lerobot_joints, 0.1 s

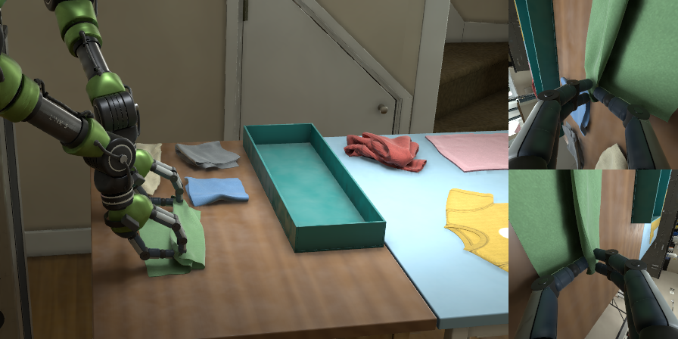R joints -28 -35 85 -6 -43 32, 252 -193 40, 75 0 -66, 66 0 75, 5, tips 0 -14 144, 12 7 146, -12 8 146. L joints -71 -17 77 -9 -58 76, 267 27 41, 74 0 -67, -67 0 -74, 2, tips 0 9 144, 12 -9 146, -12 -11 145. Torso joints 835. Base. Camera 127 -1543 788, 18 90 -39, 98 -18 4
{"right_j1.pos": -28.0, "right_j2.pos": -34.7, "right_j3.pos": 85.4, "right_j4.pos": -5.8, "right_j5.pos": -43.4, "right_j6.pos": 31.6, "right_grip.pos": 4, "right_thumb_x.pos": 0.0, "right_thumb_y.pos": -14.2, "right_thumb_z.pos": 143.8, "right_index_x.pos": 11.5, "right_index_y.pos": 7.2, "right_index_z.pos": 146.1, "right_middle_x.pos": -11.5, "right_middle_y.pos": 8.2, "right_middle_z.pos": 145.5, "left_j1.pos": -70.8, "left_j2.pos": -16.7, "left_j3.pos": 76.6, "left_j4.pos": -9.0, "left_j5.pos": -57.6, "left_j6.pos": 75.7, "left_grip.pos": 2, "left_thumb_x.pos": 0.0, "left_thumb_y.pos": 9.0, "left_thumb_z.pos": 144.5, "left_index_x.pos": 11.5, "left_index_y.pos": -9.3, "left_index_z.pos": 146.1, "left_middle_x.pos": -11.5, "left_middle_y.pos": -11.3, "left_middle_z.pos": 145.5, "t1.pos": 835.1, "forward.pos": 0.0, "left.pos": 0.0, "turn_left.pos": 0.0}

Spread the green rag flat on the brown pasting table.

{"right_j1.pos": -30.4, "right_j2.pos": -35.6, "right_j3.pos": 86.4, "right_j4.pos": -6.2, "right_j5.pos": -43.6, "right_j6.pos": 34.3, "right_grip.pos": 25, "right_thumb_x.pos": 0.0, "right_thumb_y.pos": -23.9, "right_thumb_z.pos": 145.4, "right_index_x.pos": 11.5, "right_index_y.pos": 24.1, "right_index_z.pos": 146.2, "right_middle_x.pos": -11.5, "right_middle_y.pos": 22.9, "right_middle_z.pos": 146.6, "left_j1.pos": -72.0, "left_j2.pos": -17.3, "left_j3.pos": 77.8, "left_j4.pos": -9.0, "left_j5.pos": -58.2, "left_j6.pos": 76.7, "left_grip.pos": 25, "left_thumb_x.pos": 0.0, "left_thumb_y.pos": 25.1, "left_thumb_z.pos": 145.7, "left_index_x.pos": 11.5, "left_index_y.pos": -23.4, "left_index_z.pos": 146.7, "left_middle_x.pos": -11.5, "left_middle_y.pos": -23.4, "left_middle_z.pos": 146.6, "t1.pos": 835.1, "forward.pos": -0.1, "left.pos": 0.0, "turn_left.pos": 0.0}
